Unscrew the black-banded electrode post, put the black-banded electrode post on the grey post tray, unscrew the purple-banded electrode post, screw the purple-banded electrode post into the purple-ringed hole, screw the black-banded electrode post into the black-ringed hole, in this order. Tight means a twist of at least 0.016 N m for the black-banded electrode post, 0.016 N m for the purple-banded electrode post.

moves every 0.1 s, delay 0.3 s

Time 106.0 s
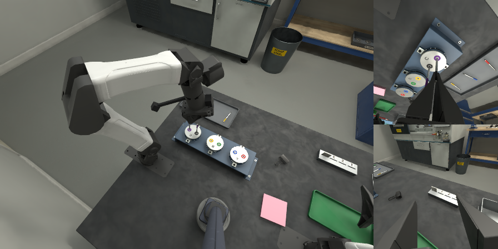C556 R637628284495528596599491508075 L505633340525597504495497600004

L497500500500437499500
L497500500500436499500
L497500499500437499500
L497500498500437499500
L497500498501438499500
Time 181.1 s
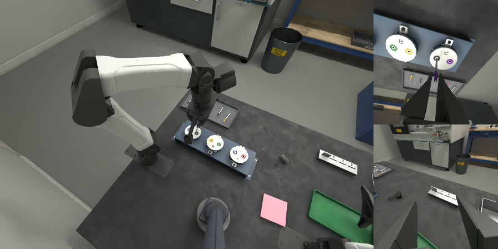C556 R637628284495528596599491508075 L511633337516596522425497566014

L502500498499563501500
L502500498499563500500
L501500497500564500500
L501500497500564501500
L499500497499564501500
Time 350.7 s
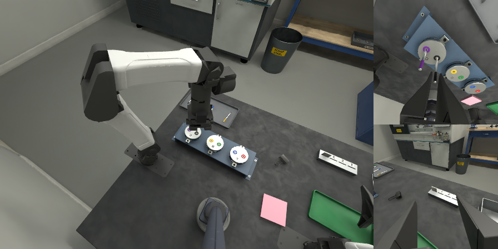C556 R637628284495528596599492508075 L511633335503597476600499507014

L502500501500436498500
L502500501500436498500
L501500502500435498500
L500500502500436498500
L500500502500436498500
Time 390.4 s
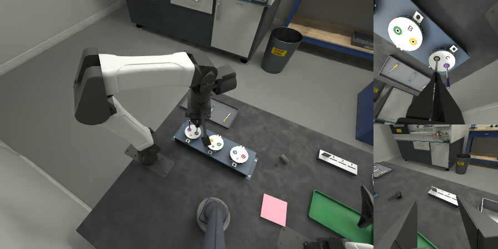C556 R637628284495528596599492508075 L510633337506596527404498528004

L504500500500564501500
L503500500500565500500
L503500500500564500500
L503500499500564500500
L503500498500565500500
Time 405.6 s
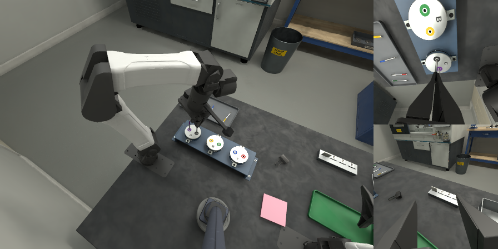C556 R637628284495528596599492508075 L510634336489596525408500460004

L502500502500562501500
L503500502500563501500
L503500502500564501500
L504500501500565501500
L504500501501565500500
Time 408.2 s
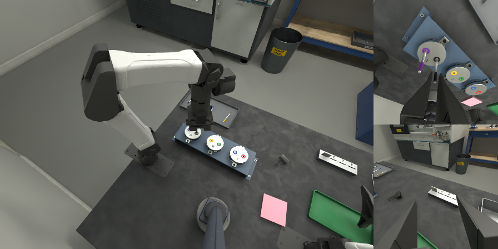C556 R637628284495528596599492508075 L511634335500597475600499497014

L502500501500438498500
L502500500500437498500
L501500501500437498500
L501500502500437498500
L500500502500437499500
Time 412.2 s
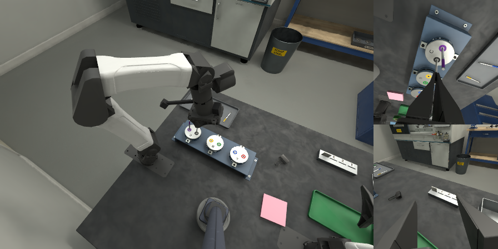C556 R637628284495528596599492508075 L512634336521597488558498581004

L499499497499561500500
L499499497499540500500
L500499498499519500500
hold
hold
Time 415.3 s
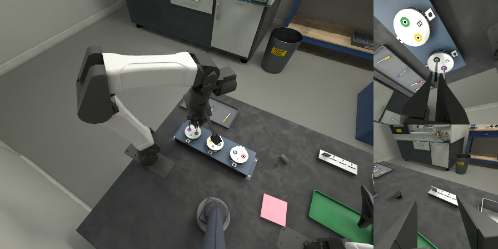C556 R637628284495528596599492508075 L510634336488596524410499457010

hold
L499500501500500501497
hold
hold
L500500500500504500504
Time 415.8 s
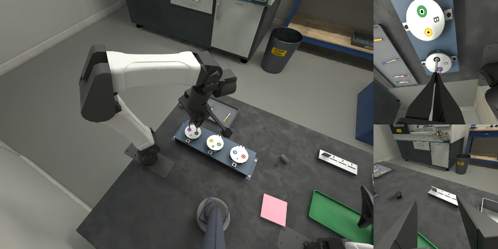C556 R637628284495528596599492508075 L510634336485596524414499449004

L500500502500523500500
L500500503500544501500
L501500503500558501500
L502500503500561501500
L502500502500562501500
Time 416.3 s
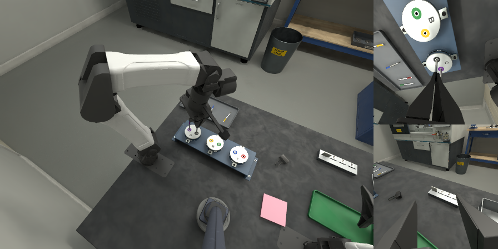C556 R637628284495528596599492508075 L510634336492596526403499474004

L503500502501563500500
L504500502501563500500
L504500501501562500500
L504500501500562500500
L504500500500563501500
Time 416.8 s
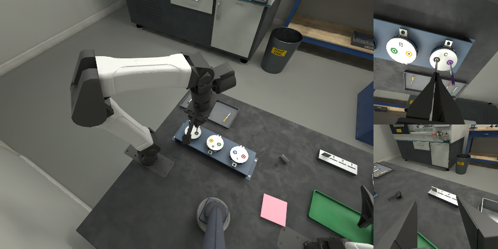C556 R637628284495528596599492508075 L511634337517596521428497569004

L504500499500563500500
L503500499500564500500
L503500498500563500500
L502500498500563500500
L501500498499562500500
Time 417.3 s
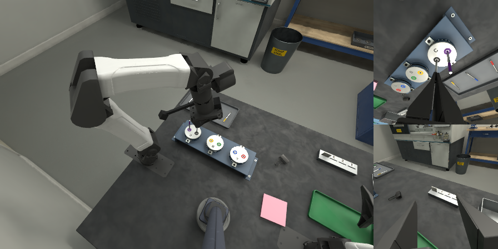C556 R637628284495528596599492508075 L512634336524597495532497595004

L501500497499563500500
L500500497499563501500
L499500497499560501500
L499500497499539500500
L500500498499518500500
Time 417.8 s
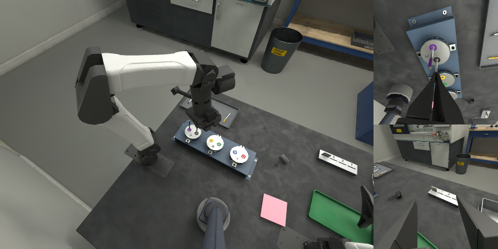C556 R637628284495528596599492508075 L512634336509597478595498531004

hold
hold
L501500498499500500510
hold
L500500499
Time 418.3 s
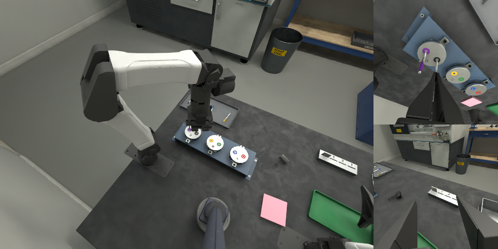C556 R637628284495528596599492508075 L511634335500597476600499496004

hold
L501500499499497500500
L502500499499477499500
L502500500500455499500
L502500500500442498500
L502500501500439498500
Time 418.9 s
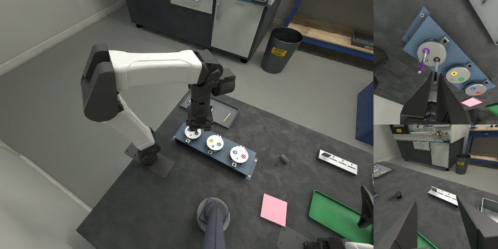C556 R637628284495528596599492508075 L511634335501597476600499500014

L502500501500439498500
L501500501500439499500
L501499502500438498500
L501499502500438498500
L500500502500438498500
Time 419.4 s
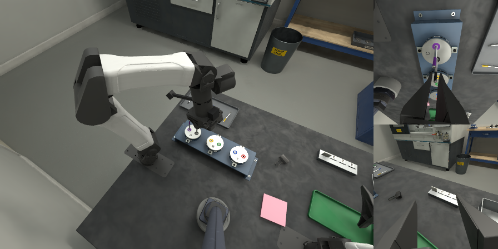C556 R637628284495528596599492508075 L512634336522597488559497581014

L499500502500438498500
L499500501500439499500
L499500501501438499500
L498500501501438499500
L497499501501438499500
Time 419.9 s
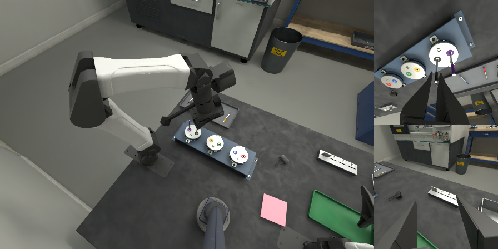C556 R637628284495528596599492508075 L511634336523596512462497592014

L497499500501438499500
L498500500501438499500
L498500500501438499500
L498499500501443499496
L498499500501461500500
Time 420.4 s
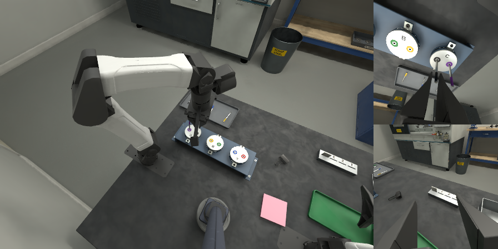C556 R637628284495528596599492508075 L510634336500596528400499506014

L499500501501482500497
hold
L499500501501499501497
hold
L499500501500503500500
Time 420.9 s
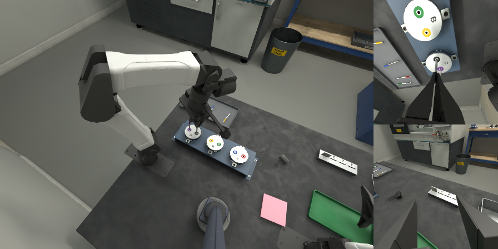C556 R637628284495528596599492508075 L510634336487596524411500454005

L500500502500522500504
L501500502500544501500
L501500502500557501500
L501500503500561501500
L502500502500561501500
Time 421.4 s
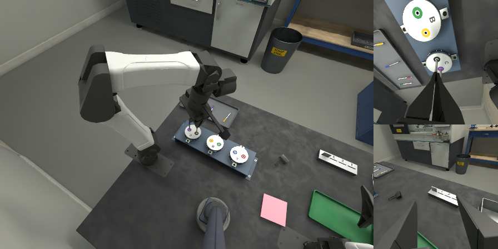C556 R637628284495528596599492508075 L510634336491596526405499469004

L503500502500561501500
L503500501500562501500
L504500501501562500500
L504500501500562500500
L504500500500562500500
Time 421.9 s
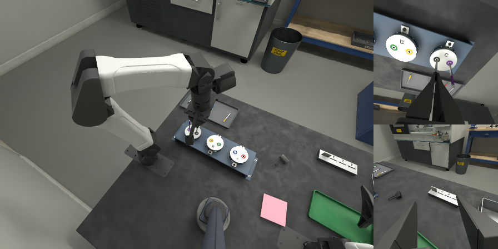C556 R637628284495528596599492508075 L511634337517596520429497571004

L503500499500561500500
L503500499500562500500
L503500498500563500500
L502500498499563500500
L502501497499562500500
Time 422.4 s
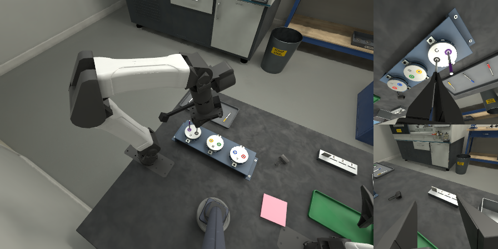C556 R637628284495528596599492508075 L511634336525597500512497599004

L501501497499563500500
L500500497499562500500
L499500497499558501500
L499500497499539501500
L500500498499517500500
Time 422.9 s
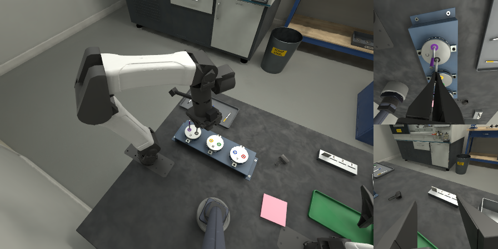C556 R637628284495528596599492508075 L512634336511597479592498540004

hold
hold
L500500499499501500510
hold
hold
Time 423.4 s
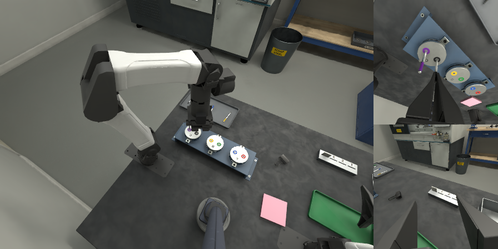C556 R637628284495528596599492508075 L511634335500597476600499497004

hold
L501500499499496500500
L502500499499477499500
L503500500500456499500
L502500501500443499500
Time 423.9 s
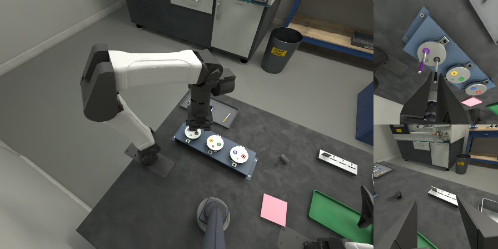C556 R637628284495528596599492508075 L511634335501597475600499501014

L502500501500440498500
L502500501500440498500
L501500501500439498500
L501500501500439499500
L500500502500439499500
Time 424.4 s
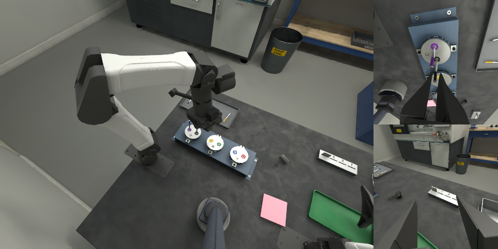C556 R637628284495528596599492508075 L512634336522597487559497580014

L500500502500439498500
L499500502500439498500
L499500502501439499500
L499500501501439499500
L498499501501438499500
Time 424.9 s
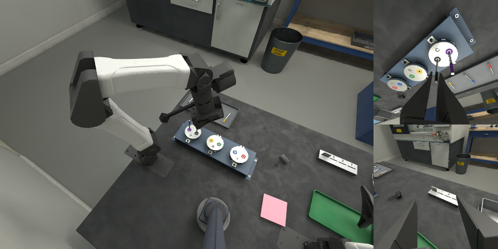C556 R637628284495528596599492508075 L512634336524597509473497596014

L497499500501439499500
L497500500501438499500
L498500500501439499500
L498500500501439499500
L498500500501443499495
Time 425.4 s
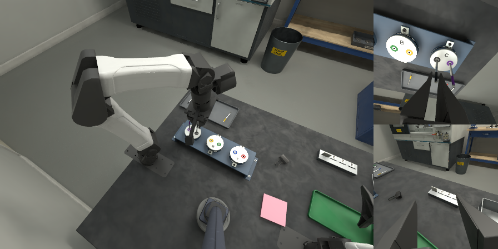C556 R637628284495528596599492508075 L511634336506596527404498529014

L498500500501461500500
L499500501501481500496
L499499501501495500497
hold
L499499501501500501497
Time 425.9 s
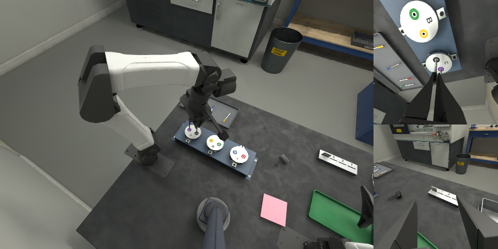C556 R637628284495528596599492508075 L510634336488596525410499457006

L499500501501503501500
L500500502500522500500
L500500503500543501504
L501500503500557501500
L501499503500560501500
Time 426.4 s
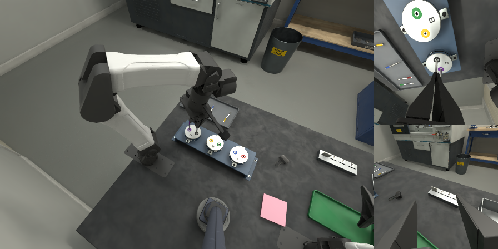C556 R637628284495528596599492508075 L510634336490596526406500465004

L502499503500561501500
L503500502501560501500
L504500502501561500500
L504500502501561500500
L504500501500562500500
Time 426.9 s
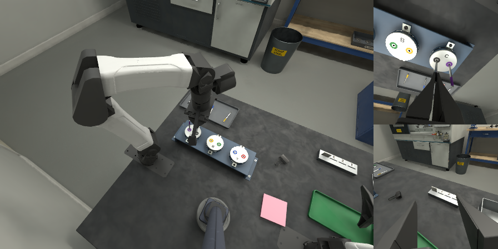C556 R637628284495528596599492508075 L511634337515596522424498565004

L504500500500561500500
L504500499500561500500
L504500499500562500500
L503500498500562500500
L502500498500563500500
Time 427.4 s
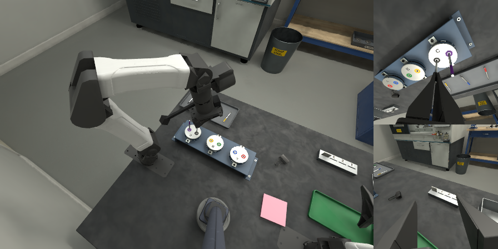C556 R637628284495528596599492508075 L511634336525597501504497600004

L501499498499563500500
L500499497499562500500
L500500497499562500500
L499500497499558500500
L500500497499540500500
